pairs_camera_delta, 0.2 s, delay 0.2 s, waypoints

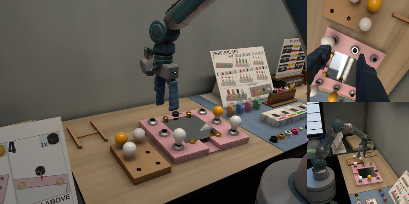R 28 0 893, -4 92 39, -58 -34 74, 62. Base. Camera 514, 4 -92 -39

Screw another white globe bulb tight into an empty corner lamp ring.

position x=-90 y=+22 z=-34 rotation rx=+0.9 ry=-26.5 rz=-10.8 | base forward=-1 left=+0 turn_left=+0.0
